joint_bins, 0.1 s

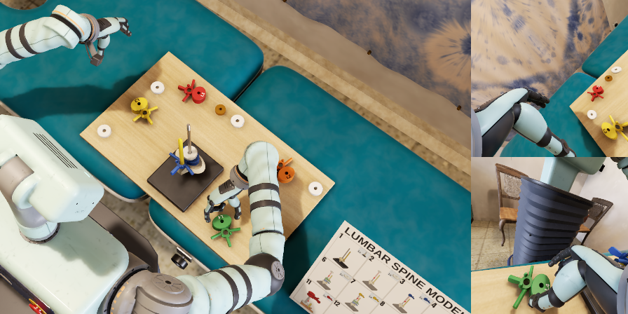R joints 45 28 -46 75 140 -142 -24, 360 -152 788, -30 -31 -90, -71 70 0, 39, tips 13 4 104, 13 75 105, 5 37 62. L joints 34 56 -11 125 86 -117 83, 470 275 1007, 0 0 -100, -100 0 0, 81, tips 13 10 103, 18 -89 104, 3 -89 105. Torso joints 262. Camera -39 -423 2339, 33 21 -92, 62 -78 4

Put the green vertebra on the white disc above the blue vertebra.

127 126 129 124 124 128 125 125 128 128 128 128 128 128 128 128 128 128 128 128 128 128 128 128 255 128 128 128 128 128 128 128 128 128 128
